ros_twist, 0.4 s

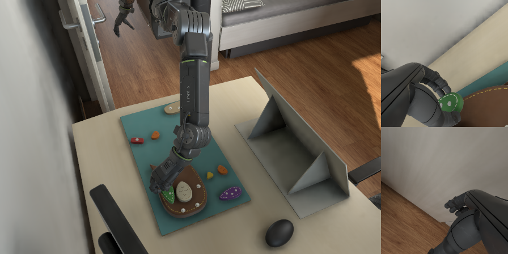R 160 -427 688, -28 2 -96, 96 -1 -28, 81, tips 13 -10 103, 18 89 104, 3 90 105, -11 90 102, -24 88 86. L 280 732 826, 0 1 -100, -98 -19 0, 31, tips 14 -15 104, 19 -57 105, 5 -60 106, -9 -34 48, -18 -34 44. Base. Camera 372 1176 1571, -25 -63 -74, -93 36 0

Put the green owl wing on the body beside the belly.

right_twist: {linear: {x: 0.000, y: 0.000, z: 0.000}, angular: {x: 0.00, y: 0.00, z: 0.00}}
right_gripper: {position: 0.081}
right_thumb: {thumb_x: 0.000, thumb_y: 0.000, thumb_z: 0.000}
right_index: {index_x: 0.000, index_y: 0.000, index_z: 0.000}
right_middle: {middle_x: 0.000, middle_y: 0.000, middle_z: 0.000}
right_ring: {ring_x: 0.000, ring_y: 0.000, ring_z: 0.000}
right_little: {little_x: 0.000, little_y: 0.000, little_z: 0.000}
left_twist: {linear: {x: 0.000, y: 0.001, z: 0.001}, angular: {x: 0.01, y: 0.00, z: -0.09}}
left_gripper: {position: 0.016}
left_thumb: {thumb_x: -0.003, thumb_y: -0.002, thumb_z: 0.001}
left_index: {index_x: 0.000, index_y: 0.000, index_z: 0.000}
left_middle: {middle_x: 0.000, middle_y: 0.000, middle_z: 0.000}
left_ring: {ring_x: 0.000, ring_y: 0.000, ring_z: 0.000}
left_little: {little_x: -0.001, little_y: -0.002, little_z: -0.002}
cmd_vel: {linear: {x: 0.000, y: 0.000}, angular: {z: 0.000}}
